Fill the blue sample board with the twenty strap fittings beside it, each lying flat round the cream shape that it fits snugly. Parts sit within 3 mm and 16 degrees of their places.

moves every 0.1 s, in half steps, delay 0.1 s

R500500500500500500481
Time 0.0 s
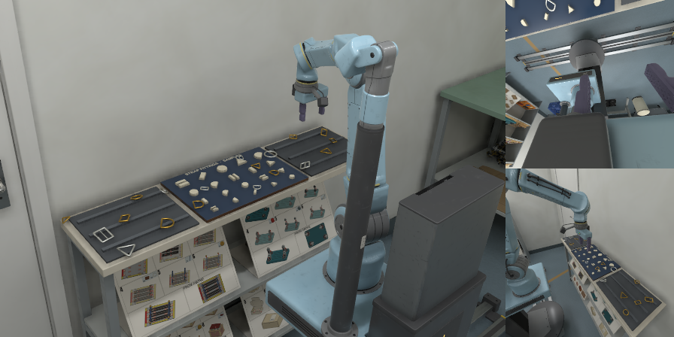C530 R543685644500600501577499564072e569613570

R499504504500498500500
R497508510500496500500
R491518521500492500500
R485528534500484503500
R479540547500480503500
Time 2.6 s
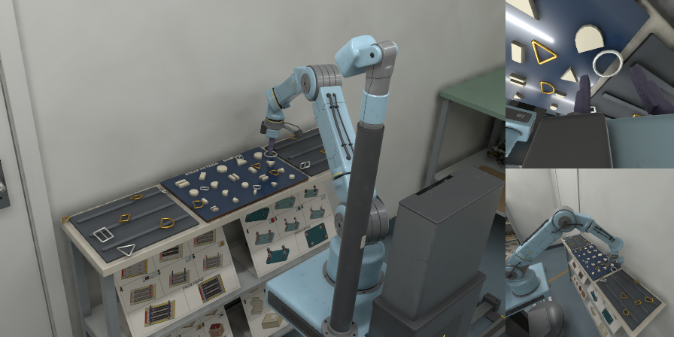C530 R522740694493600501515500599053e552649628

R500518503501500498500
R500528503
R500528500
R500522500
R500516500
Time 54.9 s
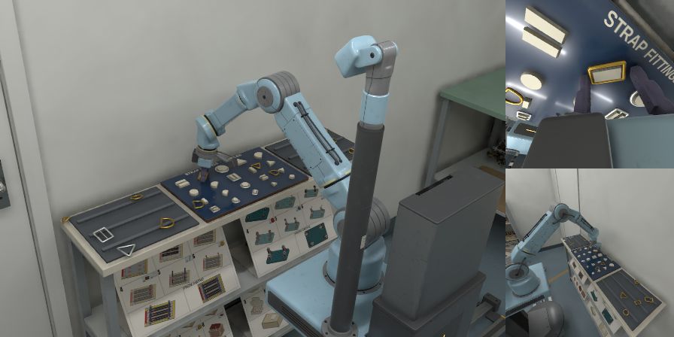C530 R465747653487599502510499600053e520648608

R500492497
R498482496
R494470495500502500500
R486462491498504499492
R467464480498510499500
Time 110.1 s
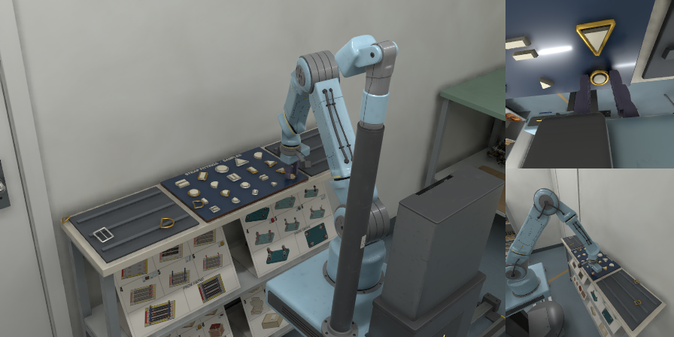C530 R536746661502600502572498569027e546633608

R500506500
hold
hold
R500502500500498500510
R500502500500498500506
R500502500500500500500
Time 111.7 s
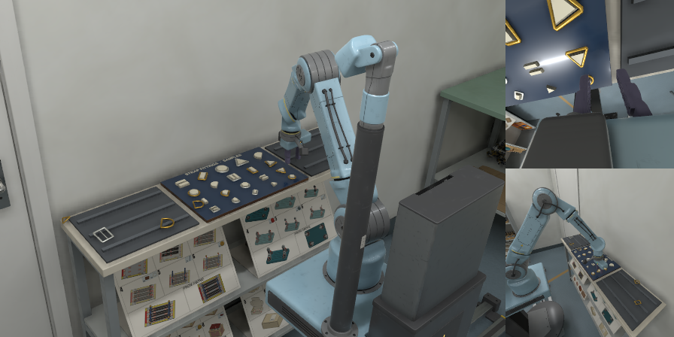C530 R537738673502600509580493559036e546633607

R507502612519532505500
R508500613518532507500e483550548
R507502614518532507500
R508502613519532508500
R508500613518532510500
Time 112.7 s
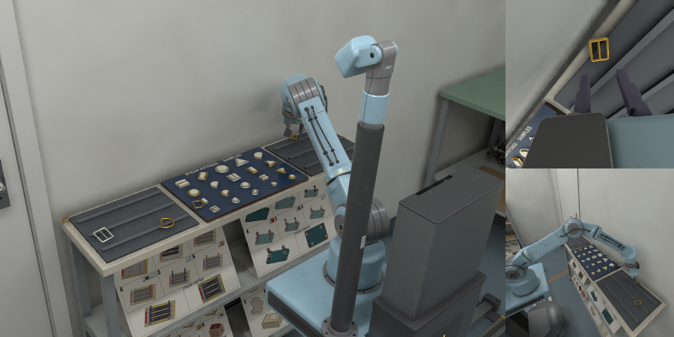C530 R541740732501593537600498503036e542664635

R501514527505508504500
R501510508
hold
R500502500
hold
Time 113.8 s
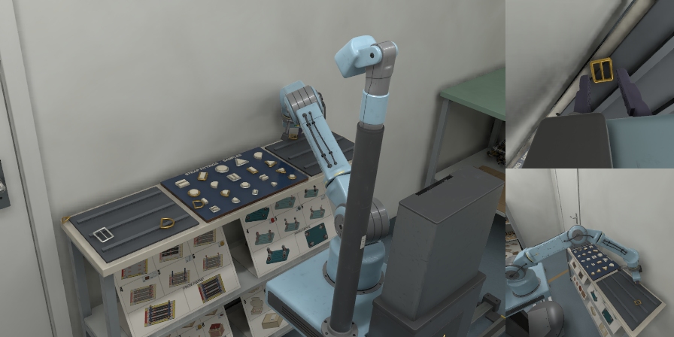C530 R540746737501591541600499498036e542672640

R498510499
R500504500
R503500500
R503500500500500500486
hold
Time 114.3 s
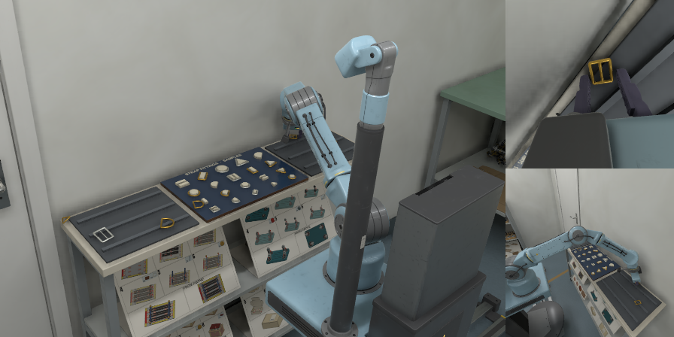C530 R541747737501591541600500498036e542672640

hold
hold
hold
R500492500
R500480500500500500490
R498468496500502500500
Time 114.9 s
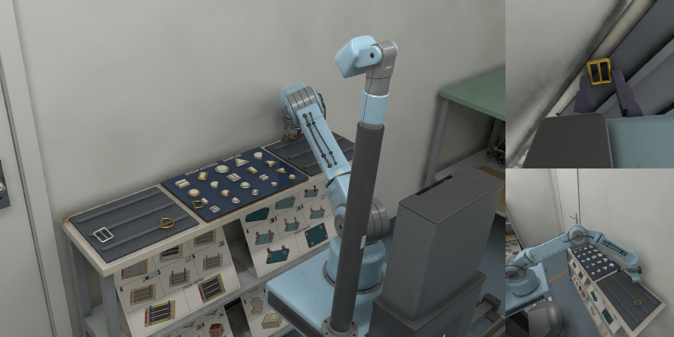C530 R541747737501591541600500498030e542672640

R493462486500504500500
R487466466497510500500
R481472448497518500500
R470484429497524500500
R465494414496528499500
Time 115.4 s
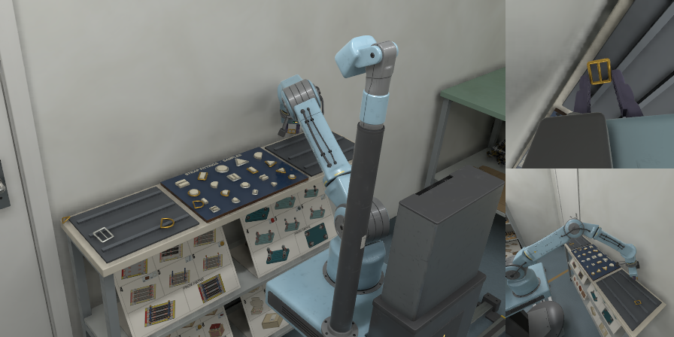C530 R538738730504592540599500490030e538664634

R464500405496532499500
R462500404497534500500
R462500404498532499500
R462500404498532499500
R462500404498532499500
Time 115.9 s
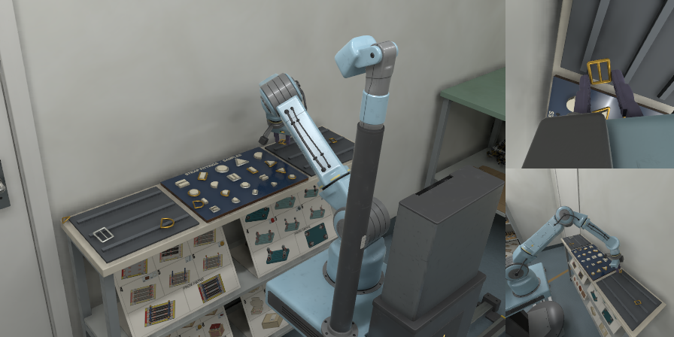C530 R529738706514593535593500462030e521654615

R464502405498532499500e436496421
R464502405501532498500
R463502407503532497500
R464506405503532497500
R467512411501530498500
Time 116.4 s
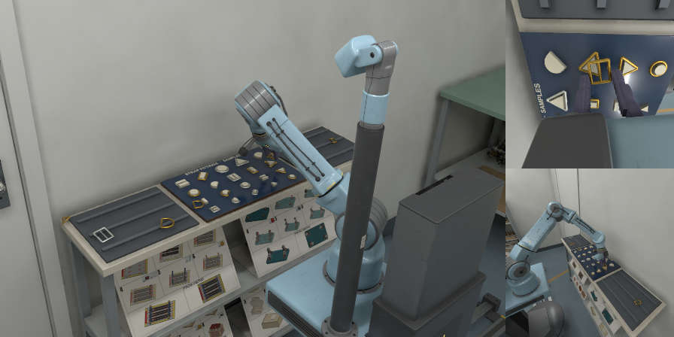C530 R519738680525592530577500437030e505652593

R473518429501524498500
R479520447501518498500
R489520470500510497500
R496514486
R498508496500502500500
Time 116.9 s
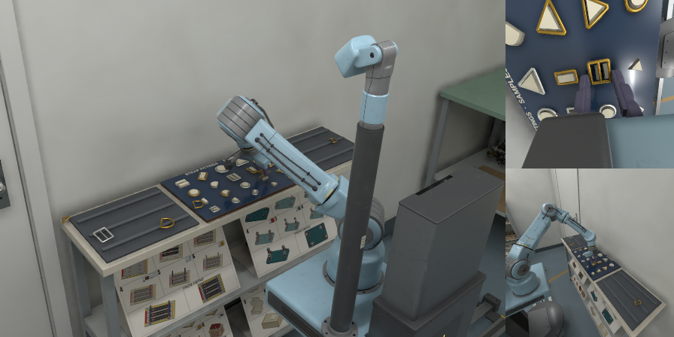C530 R512742663532591526564500423030e496656579

hold
hold
hold
R501504498500498500500
R500508497499498502500
R498510499
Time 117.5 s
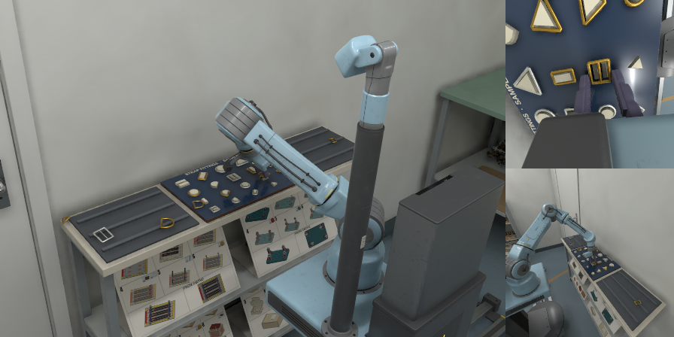C530 R512743662532591526563500423030e495656579

R500510500
R500512500
R500510500
R500508500
hold
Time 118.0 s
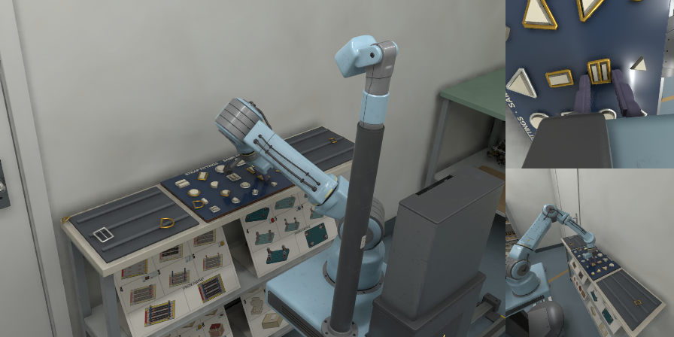C530 R512746662531592525564500423030e495657580

R500502500
hold
hold
R500500500502500501510
R500500500502500501506
hold
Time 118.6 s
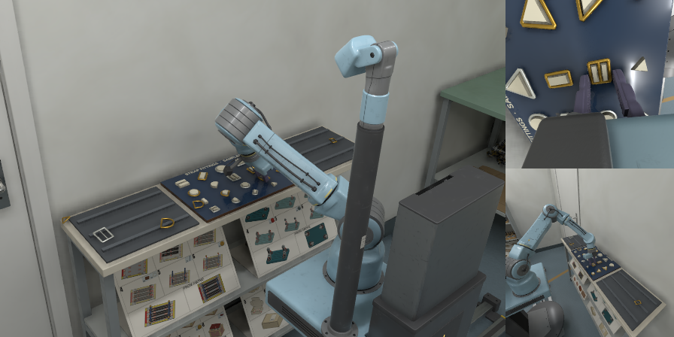C530 R512747662531592526564501423034e495657580

hold
R499496502
R497488503
R494476501498498499500
R491466495498496499500
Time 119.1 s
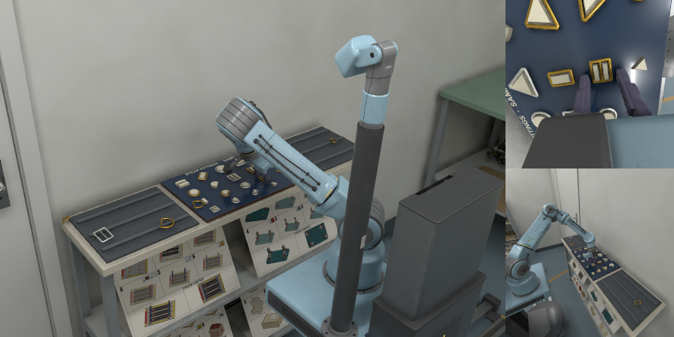C530 R512745662531592526564501423036e495657579

R480466483497492500511
R460470470494484501500
R440480456492476501500
R424492445490470500500
R416500439487468500500
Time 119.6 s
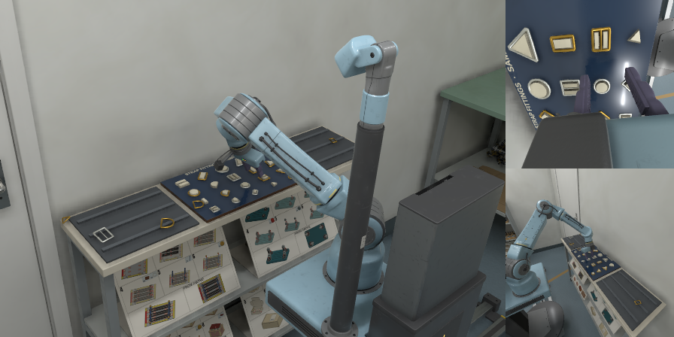C530 R501737654527593525574497433047e498651572

R411502435489466501500
R413502433489464501500
R411502432490464500500
R413502433492464501500e496500463
R413500433490464502500e497502466
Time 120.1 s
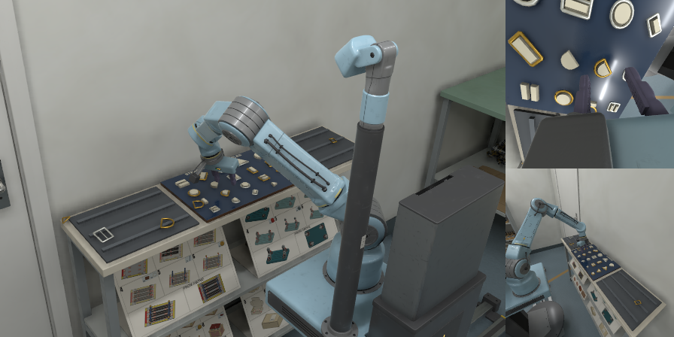C530 R477738636519595524592491462047e498648562

R414500432490464502500e497502472
R413500433493464502500e496504476
R414500432493464502500
R414502432493464502500
R415502433495464503500
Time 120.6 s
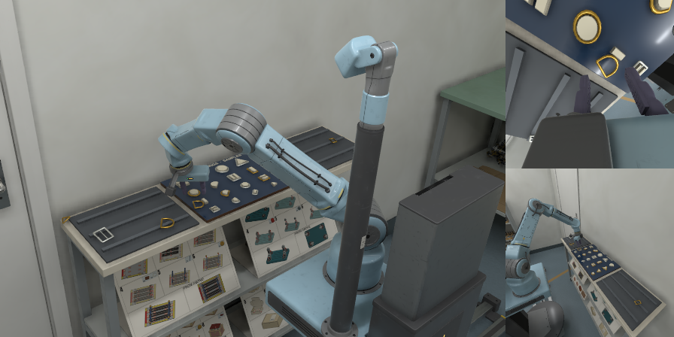C530 R453738618510597521600491496047e497650554

R414500432496464502500
R417500431496464502500
R415502430496464502500
R418500433497464503500
R417500431497462503500
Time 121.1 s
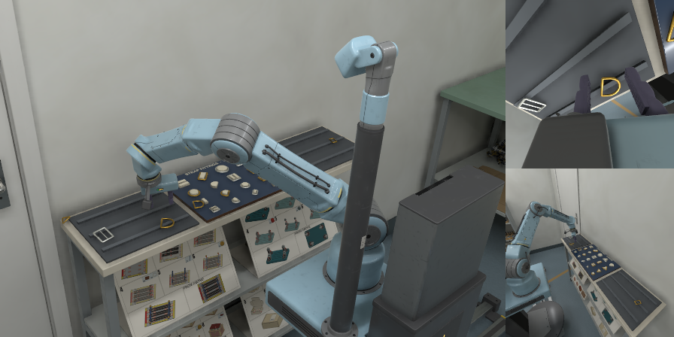C530 R430738599501598520595493530047e493654550

R417500431497462503500
R417502431499464504500
R420504434499464504500
R423508434499464504500
R431514443500470503500
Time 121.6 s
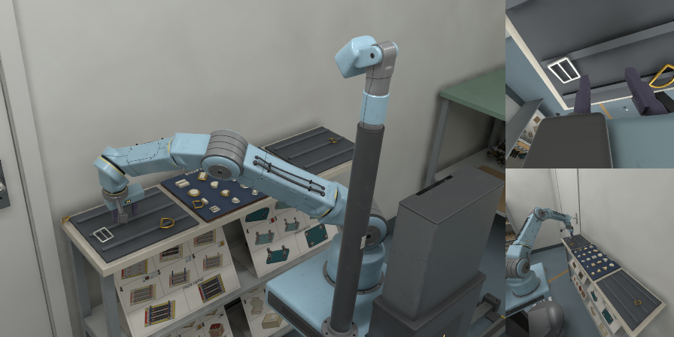C530 R408738580492598517579496561047e487664548

R446518456500476503500
R466518472500484503500
R483514486500492503500
R492510494
hold
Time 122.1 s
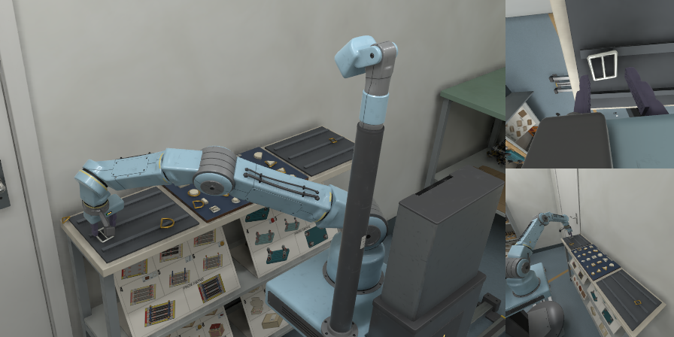C530 R398742571488598516568497573047e482675547

hold
hold
R499508502
R499516502
R497520503
R499516504
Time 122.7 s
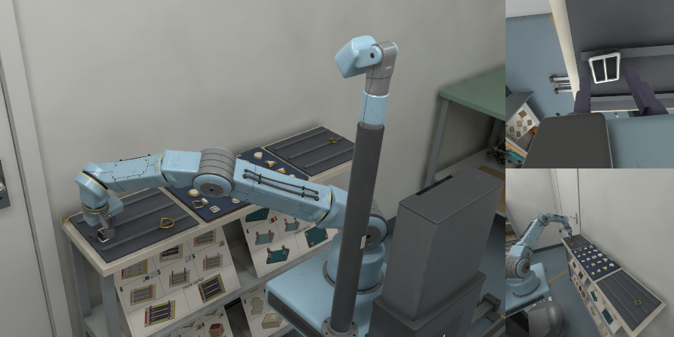C530 R397744571487598516569497573047e481676547

R499514504
R499510502
R502504501
R503500503
hold
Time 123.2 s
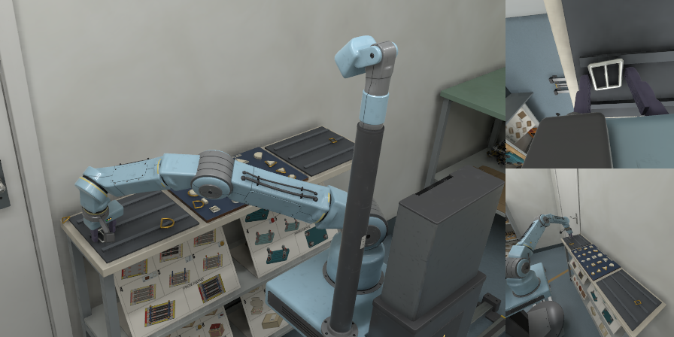C530 R397747572488598516569497573047e481678548

hold
R500500500500500500486
hold
hold
hold
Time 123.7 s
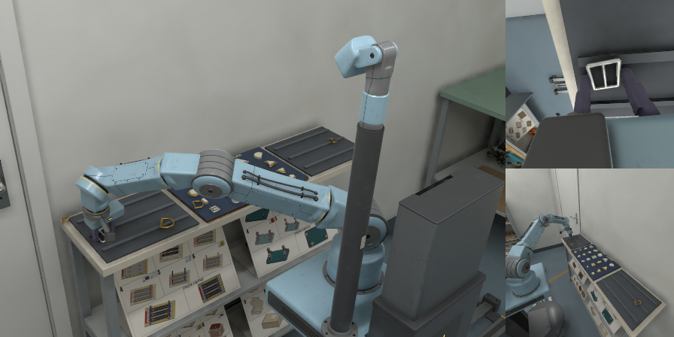C530 R397747572487598516569497573041e481677548

hold
R500492500
R500482500500500500490e502496494
R502470504500498500500
R506464508501494498500
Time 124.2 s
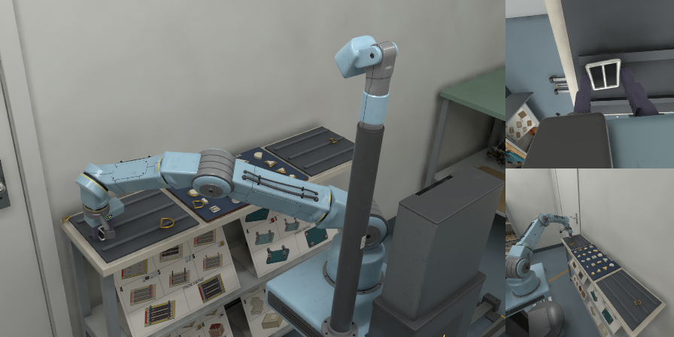C530 R397745572487598516568497573040e481677547

R516466521500488497500
R527472533499480494500
R539486547501472493500
R545496552501468493500
R550500559499466492500
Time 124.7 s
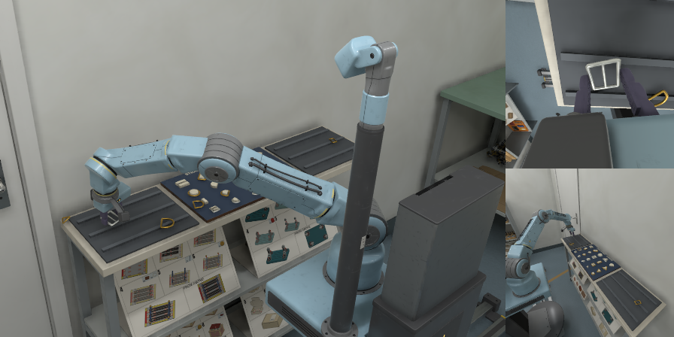C530 R404738581489598514554494584040e485668551

R548500561499464492500
R548500561499464492500
R550500562499462492500
R550498562498464493500
R550498562499464494500
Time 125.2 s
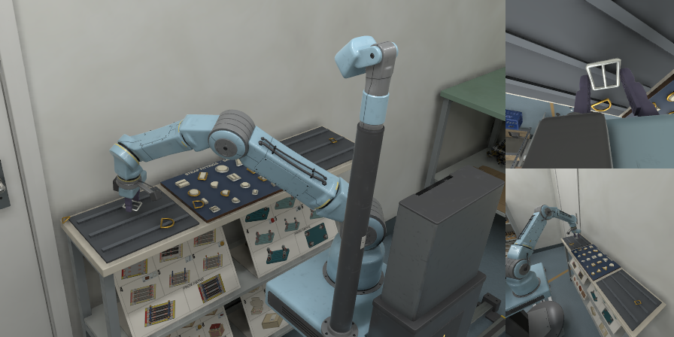C530 R418738597492599510522492597040e491658563

R550500562499464494500
R548500561498464493500
R552500563498464493500
R552498566498464496500e524484546
R550498565498464496500
